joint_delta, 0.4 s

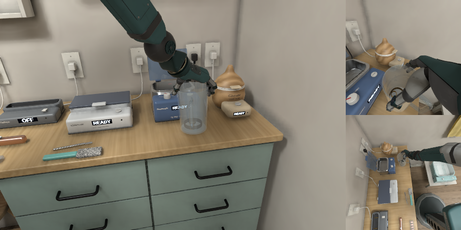R joints -35 56 85 -6 48, 623 441 931, -2 54 -84, 100 -3 -4, 96, tips 15 -11 123, 22 104 124, 4 101 125. Torso joints 709. Camera 455 -226 1198, 13 88 -46, 99 -17 -4

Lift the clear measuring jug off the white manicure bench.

R500494503502499488t500536503i498475504m500480500
